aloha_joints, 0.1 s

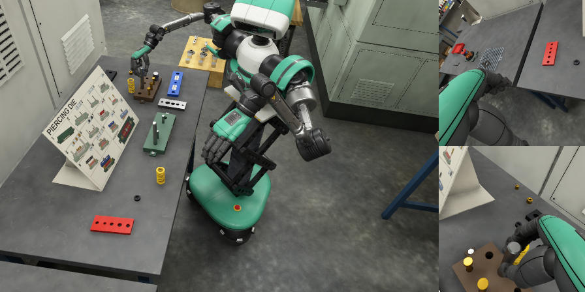R joints 102 123 -104 126 -87 41 -160, 361 -427 967, 12 39 -91, 97 -25 3, 12, tips 15 33 124, 24 59 125, 6 61 125, -10 40 60, -21 40 54. L joints 70 59 -23 104 65 -104 25, 500 339 1189, 0 0 -100, -100 0 0, 96, tips 15 12 123, 21 -106 124, 4 -106 125, -13 -107 122, -28 -104 102. Torso joints 271. Base. Camera 964 806 1849, -50 -51 -70, -78 61 11
[1.225, 1.024, -0.394, 1.823, 1.135, -1.822, 0.438, 1.00, 0.015, 0.012, 0.123, 0.021, -0.106, 0.124, 0.004, -0.106, 0.125, -0.013, -0.107, 0.122, -0.028, -0.104, 0.102, 1.773, 2.145, -1.815, 2.193, -1.520, 0.717, -2.784, 0.12, 0.015, 0.033, 0.124, 0.024, 0.059, 0.125, 0.006, 0.061, 0.125, -0.010, 0.040, 0.060, -0.021, 0.040, 0.054, 0.271, 0.000, 0.000, 0.000]

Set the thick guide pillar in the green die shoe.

[1.223, 1.026, -0.392, 1.825, 1.136, -1.821, 0.438, 1.00, 0.015, 0.012, 0.123, 0.021, -0.106, 0.124, 0.004, -0.106, 0.125, -0.013, -0.107, 0.122, -0.028, -0.104, 0.102, 1.775, 2.152, -1.780, 2.200, -1.504, 0.747, -2.779, 0.00, 0.016, 0.045, 0.121, 0.023, 0.054, 0.123, 0.006, 0.055, 0.123, -0.010, 0.040, 0.059, -0.021, 0.040, 0.053, 0.271, 0.000, 0.000, 0.000]
